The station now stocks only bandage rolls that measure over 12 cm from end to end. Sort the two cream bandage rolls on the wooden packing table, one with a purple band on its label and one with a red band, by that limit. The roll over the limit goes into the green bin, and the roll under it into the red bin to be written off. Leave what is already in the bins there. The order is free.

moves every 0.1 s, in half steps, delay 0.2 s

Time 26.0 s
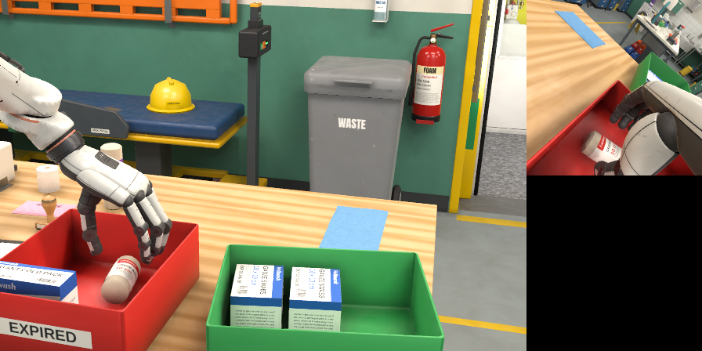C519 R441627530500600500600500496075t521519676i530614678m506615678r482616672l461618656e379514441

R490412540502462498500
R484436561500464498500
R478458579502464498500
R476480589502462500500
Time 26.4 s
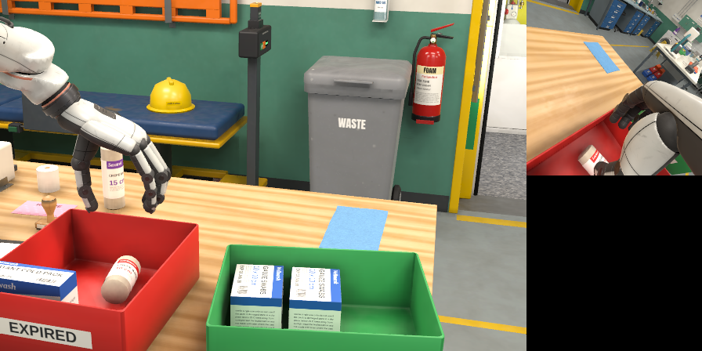C519 R440607537501600502597498523076t521518676i530615678m506615678r482616672l461618656e376512431

R477488593504462499500
R475494595504464499500
R475494593506464499500
R475494593506464499500
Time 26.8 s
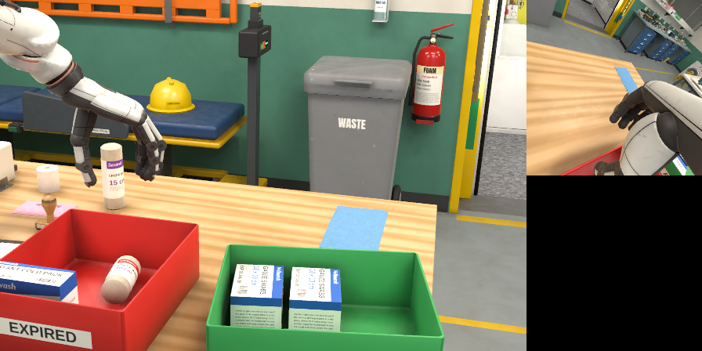C519 R435603557502600502587497549076t521518676i530615678m506616678r482616672l461618656e377513438

R477494593506464499500
R477494593506464499500
R477494595506462499500
R475496595504462499500
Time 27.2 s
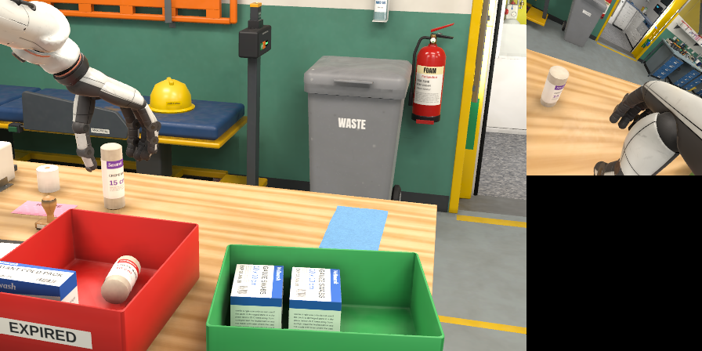C519 R429602578502600504570496571076t521518676i530615678m506616678r482616672l461618656e380518449

R475496595506464499500
R475494595506464499500
R477494593506464499500
R478496587506466499500
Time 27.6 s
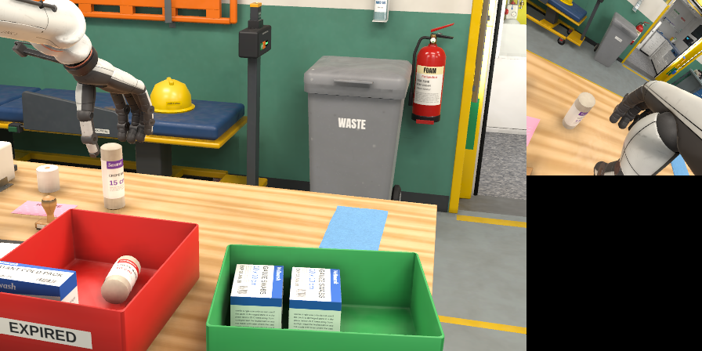C519 R424600599503600505547494588076t521518676i530615678m506616678r482616672l461618656e383525463

R481496582506470501500
R483496570504476501500
R487498555504482501500
R490500538
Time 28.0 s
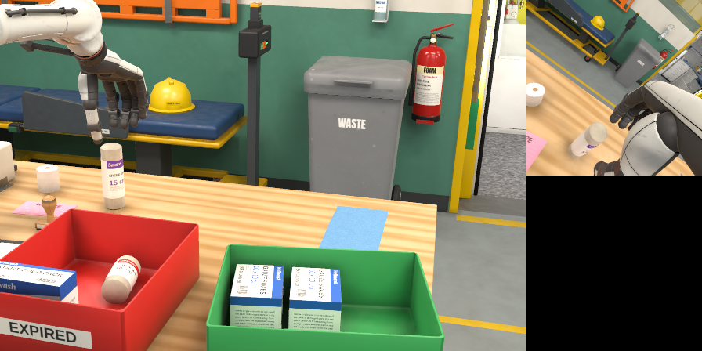C519 R419599618502600507524492597076t521518676i530615678m506616678r482616672l461619656e387539478

R494500525
hold
R500500502
R502498498
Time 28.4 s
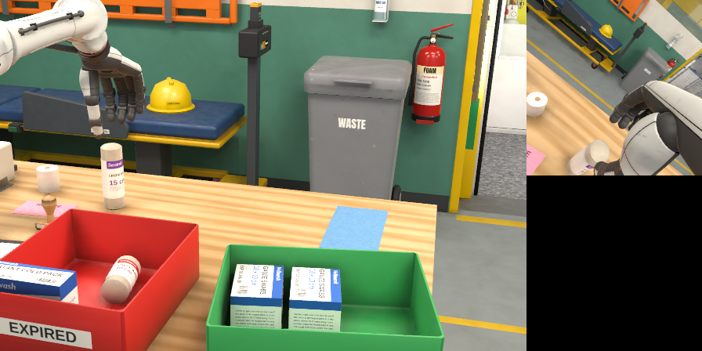C519 R417599626502600509518491598076t521518676i530615678m506616678r482616672l461619656e389552488

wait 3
R501498496
R501498494
hold
hold
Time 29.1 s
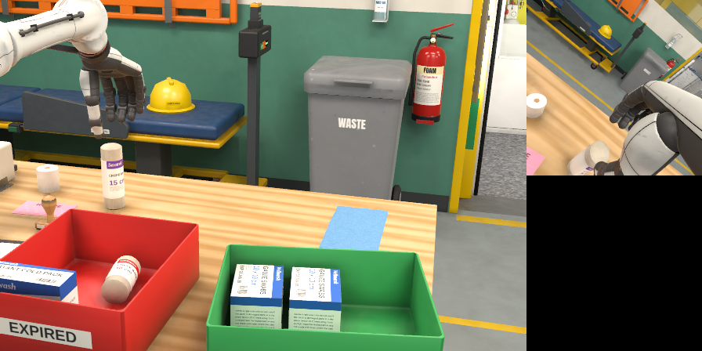C519 R417599627501600509518491598076t521518676i530615678m506616678r482616672l461619656e389552488

hold
R499510494m500499500r500499501
R501522492
R501536492500498500500r500499500
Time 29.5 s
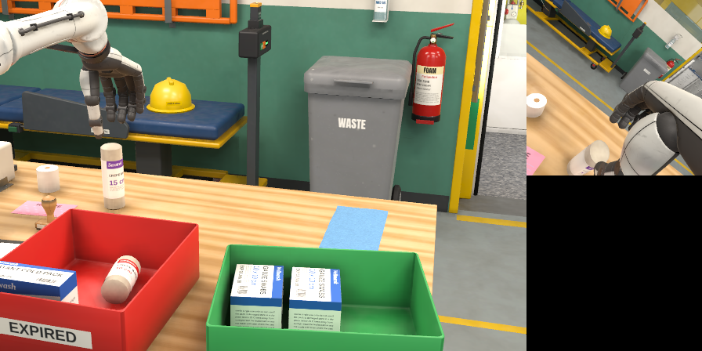C519 R417599626501600509518491598076t521518676i530615678m506616678r482616672l461619656e389552488

R501544494
R499550496500500498500
R499550496
R499546496500500500500
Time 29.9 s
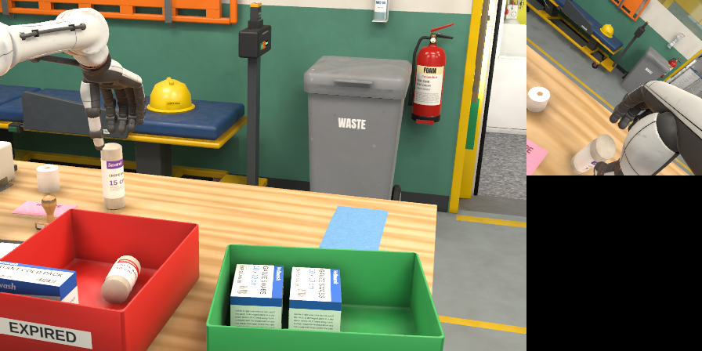C519 R417606625501600509517491598076t521518676i530615678m506615678r482615673l461619656e389549486

R501534496t500503500i500497500m500497500r500497500l500499500
R502524498t500505500i500495500m500495500r500495500l500497500
R500516498t500505500i500495500m500495500r500495500
Rt500504500i500495500m500495500r500495500l500497499
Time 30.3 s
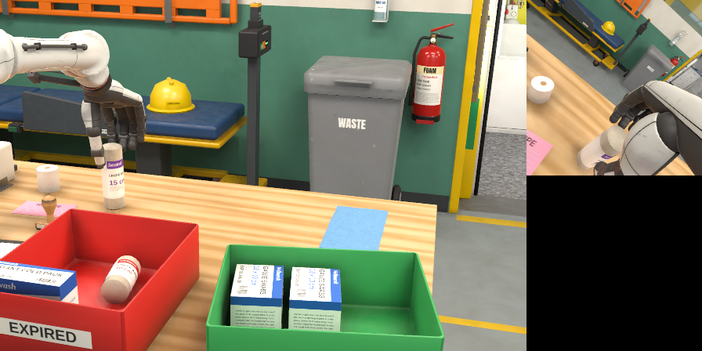C519 R417616625502600508517491598074t522518676i530614678m506614678r482615672l461618656e389549486

Rt500504500i500495500m500495500r500495500l500497499
Rt500504500i500495500m500495500r500495500l500496500
Rt500504500i500496500m500495500r500495500l500494500
Rt500503500i500496500m500495500r500495500l500494500
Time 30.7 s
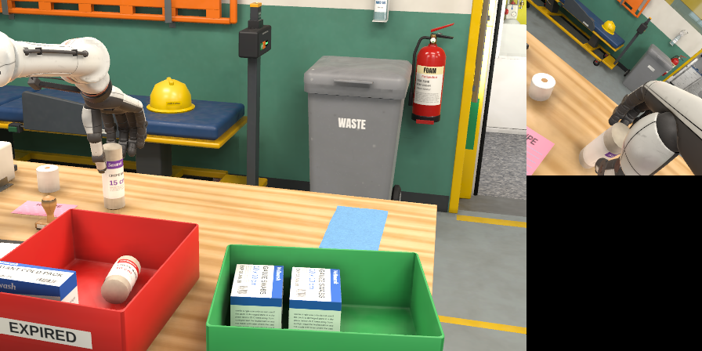C519 R417619625502600508517491598062t522524676i530607678m506607678r482608673l461614655e389550486

Rt499504500i500496500m500495500r500495500l500495500
Ri500496500m500495500r500495500l500495500
Rt500504500i500496500m500495500r500495500l500495500
Rt500504500i500496500m500495500r500495500l500495500
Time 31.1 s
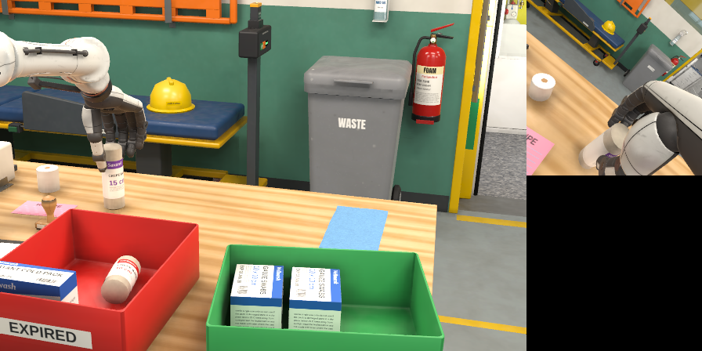C519 R417619625502600508517491598051t522529676i530602678m506601678r482601672l461607655e389550486

Rt500504500i500496500m500495500r500495500l500495500
Rt500499500i500496500m500500499r500495500l500495500
Ri500496500r500495500l500495500
Ri500496500r500495500l500495500
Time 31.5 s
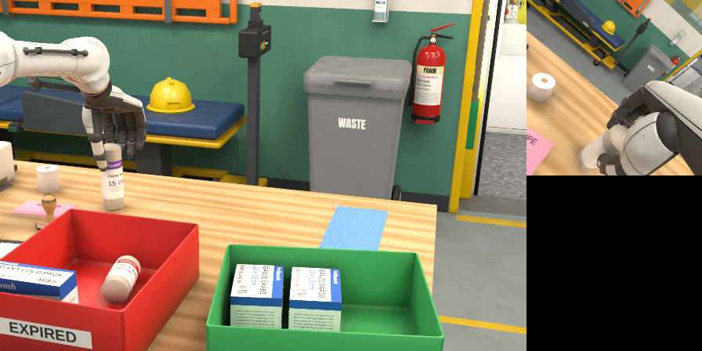C519 R417619625502600509517491598043t521532677i530596678m506596679r482595672l461600655e389550486

Rt500502500i500501500r500499500
R501496496t501507499i500500499m500499500
R501484496t501511498i500498499m500498500
R503466495t501510498i499495499
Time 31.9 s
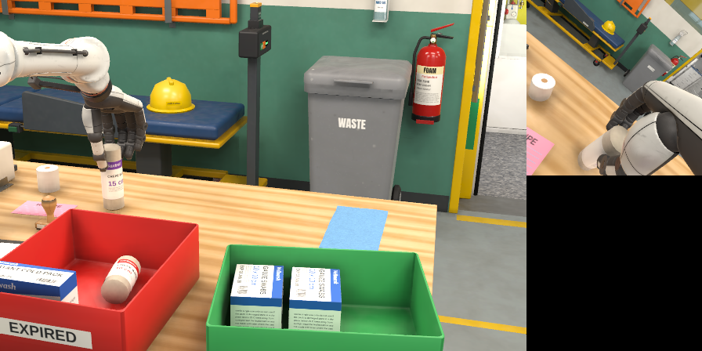C519 R417618625502600509517491598044t521530677i530594678m506596677r482589672l461594655e389550486

R507442491t500508499i499494499m500497499
R510424484t500508499i500493499m500495499l500499500
R515406479r500499500
R518394475t500509499i500494499l500498500
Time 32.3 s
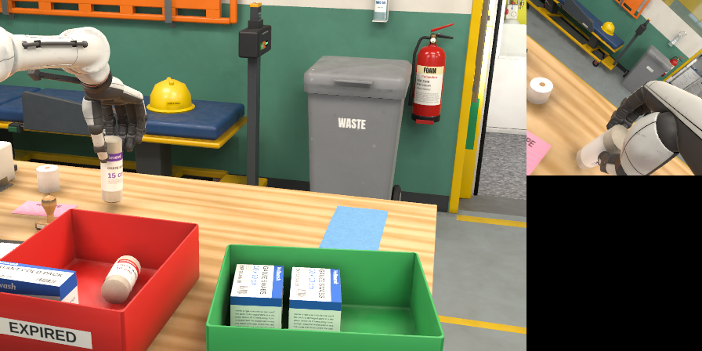C519 R418612624502600509517491598040t522534676i530594678m506596678r482590673l461594655e389548485

R523394468m500496499r500498500
R528396463
R539404451
R545418442
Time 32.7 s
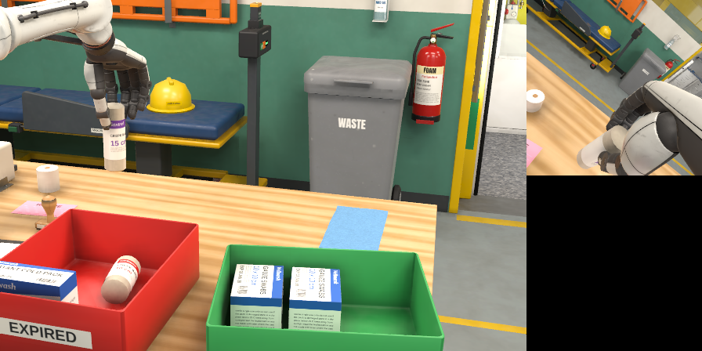C519 R422591620502600509517491598037t521535677i530593678m506594678r482589673l461592655e390545482

R557444426t500510498i500493499m500496499r500499500l500498500
R563474417
R573494411
R571502411
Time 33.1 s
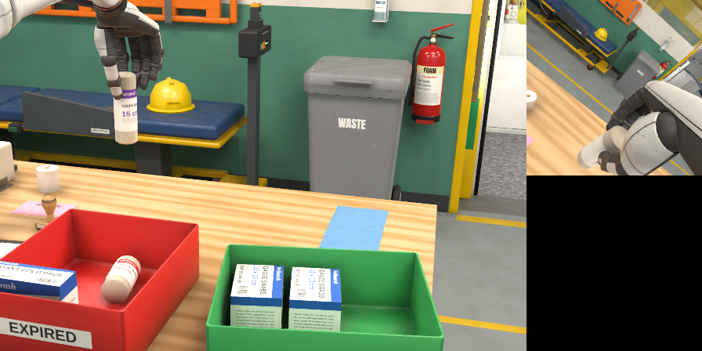C519 R431574608502600509517491598036t521536677i530592678m506593678r482588673l461591655e393537475

R571506411
R569506412
R571506411
R571506411
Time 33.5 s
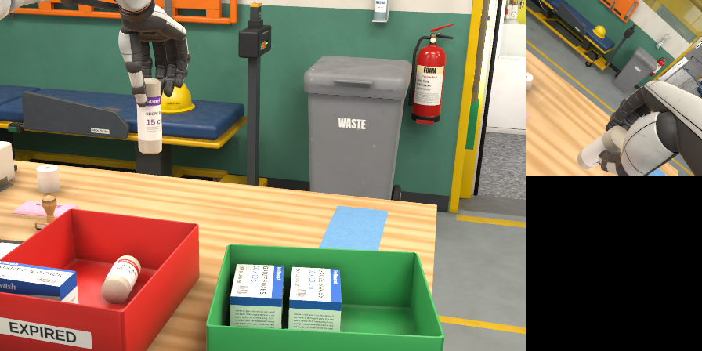C519 R447574589502600509517490598034t521536676i530591678m506593677r482587672l461590655e395526460

R571504411
R570504409
R569504412
R569506412t501510498i499494498m500496499r500499500
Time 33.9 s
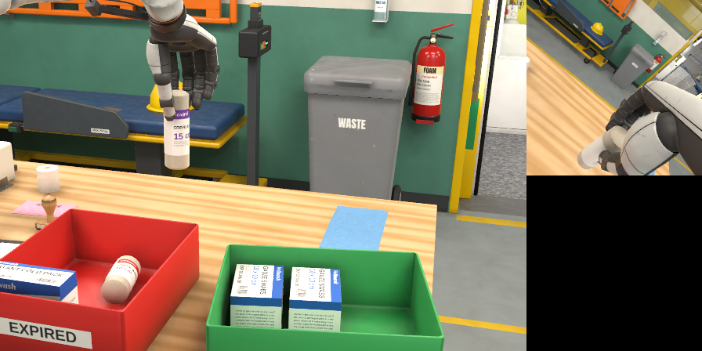C519 R463575570502600509517490598034t521537676i530591678m506592677r482587672l461590655e397521449

R569506412
R569506412
R571506411
R569506412
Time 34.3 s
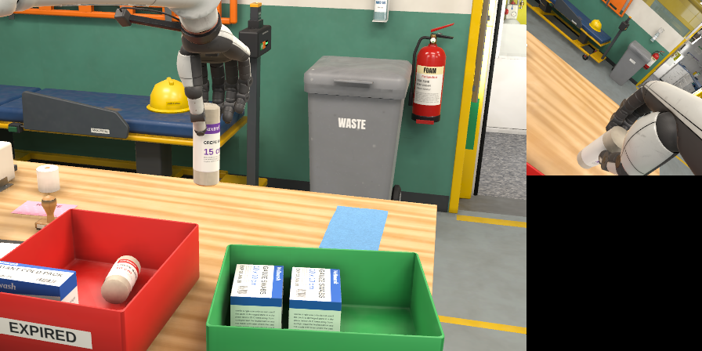C519 R478577551502600509517490598033t521537676i529590678m506592677r482587672l461590655e400520442

R568506410
R568506410
R567506414
R569506414498500500500
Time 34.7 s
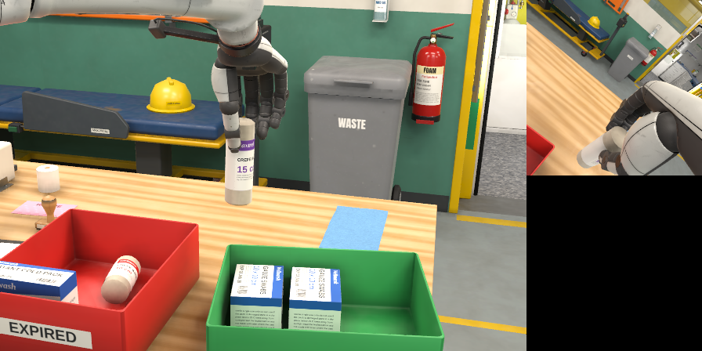C519 R493579531502600509517491598032t521537676i529590678m506591677r482586672l461590655e405520437

R571506411
R569506412
R567506412
R569506412
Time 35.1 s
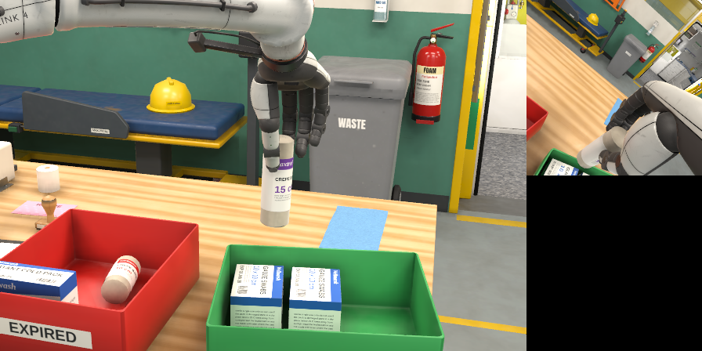C519 R509580513502600509517491598032t521537676i529590678m506591677r482586672l461590655e412523433

R569504412
R567506414
R562506419
R557506426
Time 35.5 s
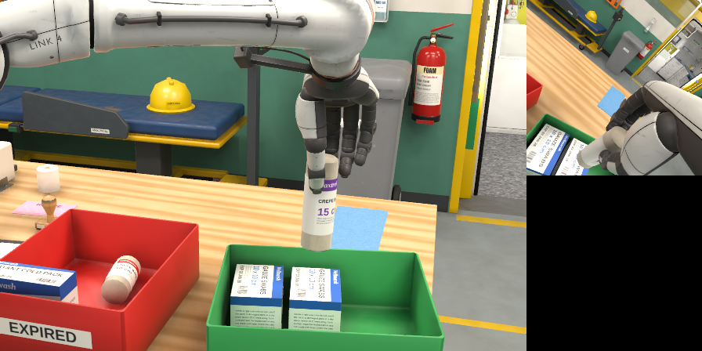C519 R524582493502600509517491598032t521538676i529590677m506591677r482586672l461590655e423529428

R546502436
R538502447
R526500461
R516500475
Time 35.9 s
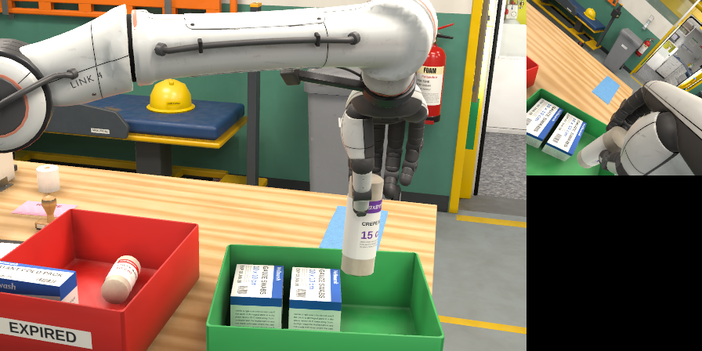C519 R537583477501600509517491598032t521538676i529590677m506591677r482586672l461590655e435538424

R506498487
R499498496
hold
hold
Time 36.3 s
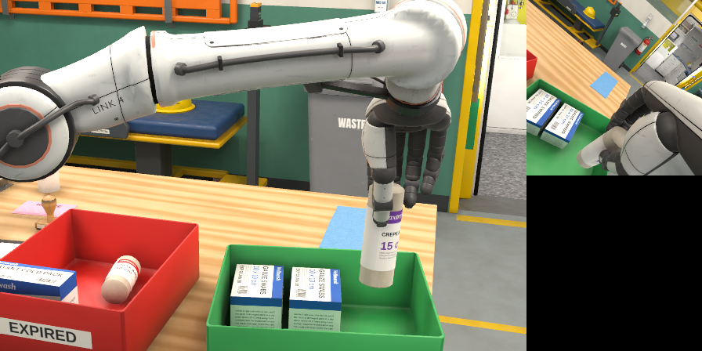C519 R542584471501600509517491598032t521538676i529590677m506591677r482586672l461590655e440544422

hold
hold
R494496501
hold
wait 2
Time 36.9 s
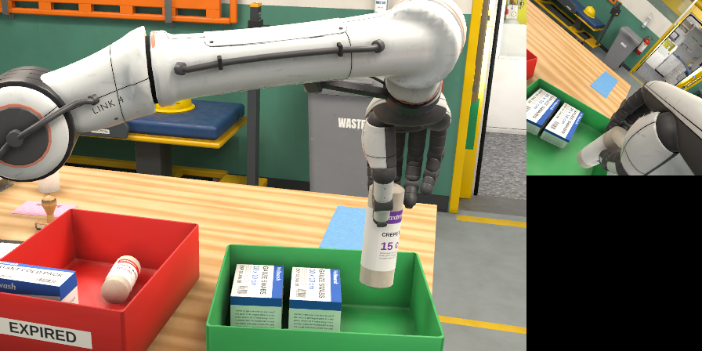C519 R542584472502600508517492598032t521538676i529590677m506591677r482586672l461590655e440544422

R498520498
R498548498
R496574499
R496586499
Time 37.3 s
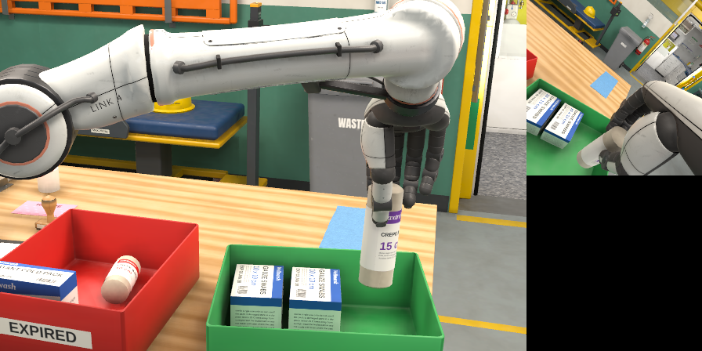C519 R542585472502600508517492598032t521538676i529590677m506591677r482586672l461590655e439543422

R496592499
R498586498
R498568498
R495552497
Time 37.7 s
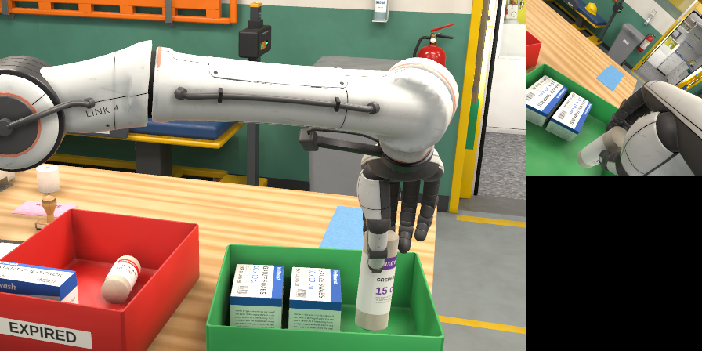C519 R542604472501600508517492598032t521538676i529590677m506591677r482586672l461590655e438541422

R495534497
R498520498
R498506498
hold
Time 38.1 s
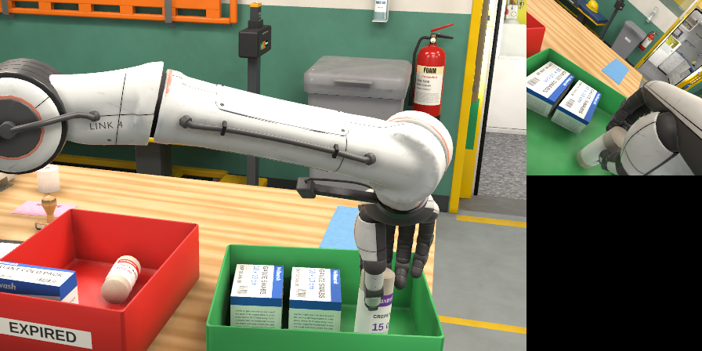C519 R541617472501600508517492598032t521538676i529590677m506591677r482586672l461590655e438542422

R498500498
hold
Rt500506499i500496499l500499500
Rt500502500i500499500m500499500l500499500
Rt500499500i500501500m500501500r500501500l500501500
Rt500499500i500502500m500502500r500502500l500502500
Rt500498500i500502500m500502500r500503500l500503500
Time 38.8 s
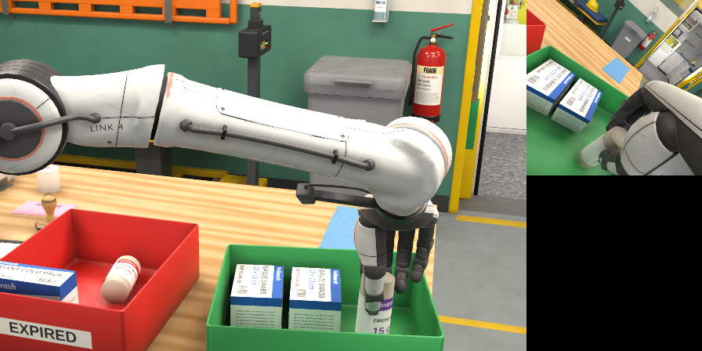C519 R541618472502600508517491598033t521537676i529590678m506591677r482586672l461589655e438542422

Rt500498500i500502500m500503500r500503500l500503500
Rt500495500i500507500m500507500r500507500l500508500
Rt500488500i500515500m500512500r500513500l501516500
Rm500512500r500513500l500517500
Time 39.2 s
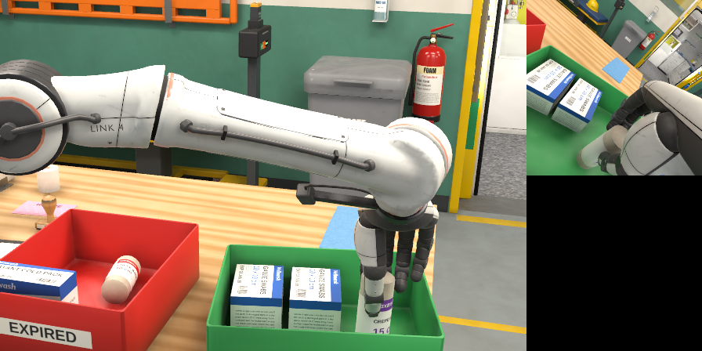C519 R542618472502600508517492598039t521534676i529593678m506595677r482590672l461593655e438542422

Rt500495500r500513500l500512500
hold
hold
R498494498t500499500i500502500m500502500r500503500l500502500
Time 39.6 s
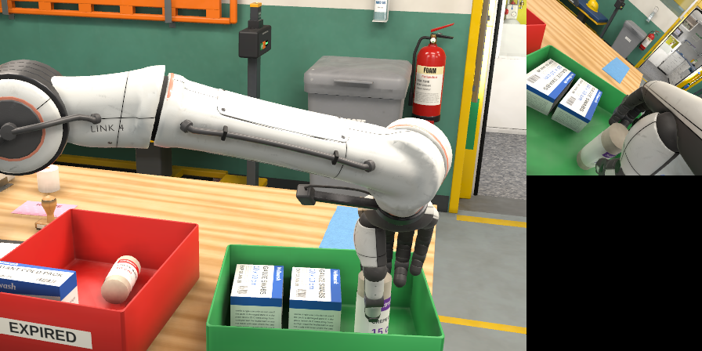C519 R542618472502600508517492598062t521524676i529608678m506608677r482607673l461611655e438542422

R498482498t500494500i500506500m500506500r500506500l500506500
R498464498t500498500i500503500m500502500r500502500l500502500
R498442498t500494500i500506500m500506500r500506500l500506500
R498426498t501490500i500510500m500510500r500510500l500510500
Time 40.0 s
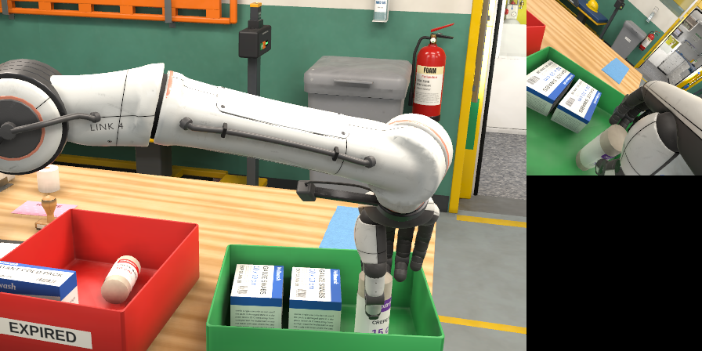C519 R542616472502600508517491598069t521521676i529611678m506612678r482613673l461616655e438542422

R498412498t501488500i500512500m500512500r500512500l501509500
R498408498
R498416498t500496500l500502500
R498432498l500503499
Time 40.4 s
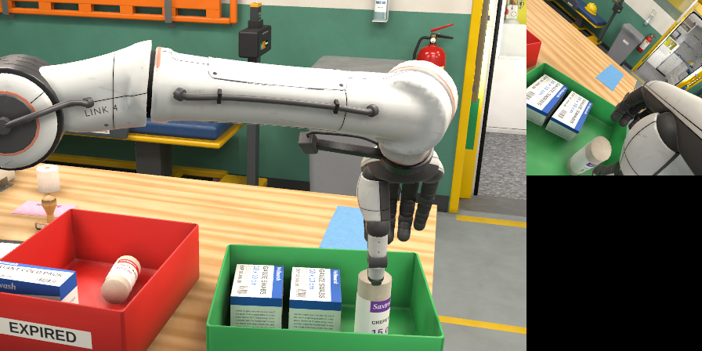C519 R542599472502600508517491598091t522511676i529623678m506623678r482624673l461626655e437541422

R498448500500500502500
R496462499l500501500
R496482499
hold
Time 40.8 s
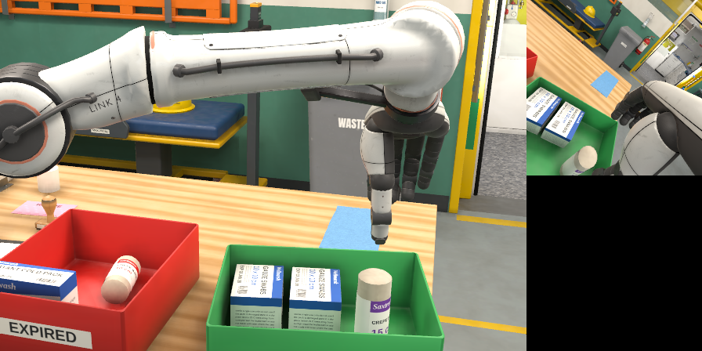C519 R542585472501600508517491598095t521508676i529624678m506624677r482625673l461628654e439543422

hold
R498498498
hold
hold
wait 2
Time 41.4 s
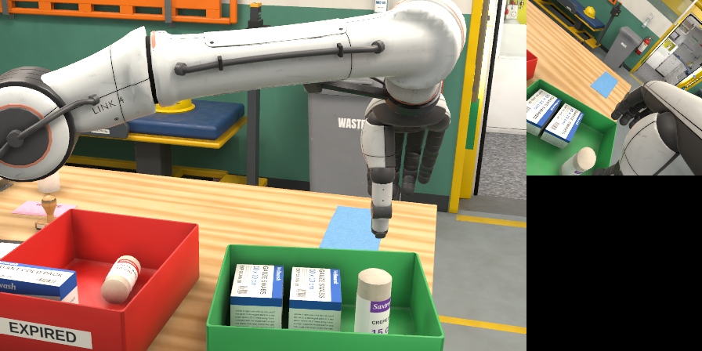C519 R542584472501600508517492598095t521508676i529624678m506624677r482625673l461628655e440544422

hold
hold
hold
hold
hold
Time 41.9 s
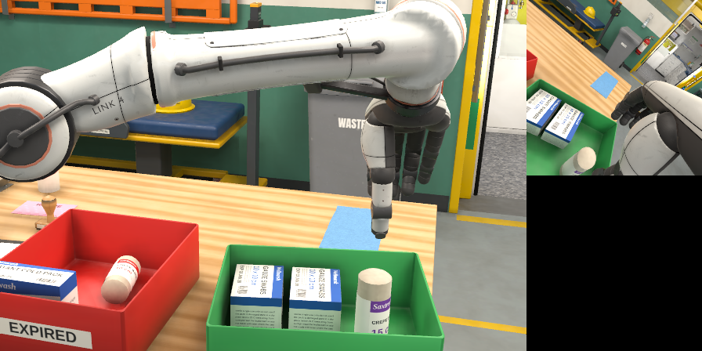C519 R542584472501600508517492598095t521508676i529624678m506624677r482625673l461628655e440544422

hold
hold
hold
hold
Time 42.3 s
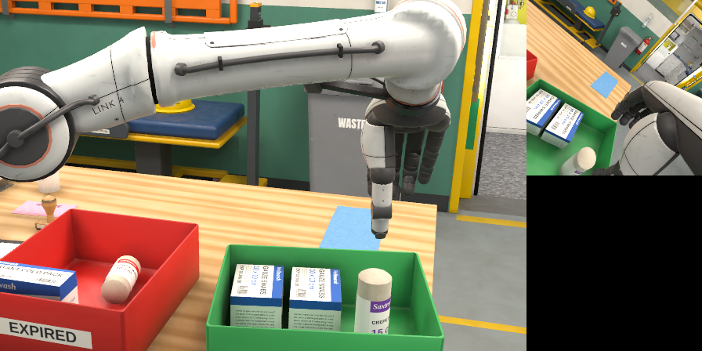C519 R542584472501600508517492598095t521508676i529624678m506624677r482625673l461628655e440544422

hold
hold
hold
hold
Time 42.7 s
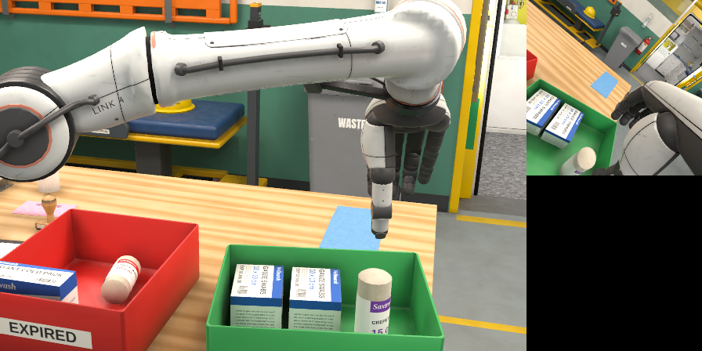C519 R542584472501600508517492598095t521508676i529624678m506624677r482625673l461628655e440544422

done
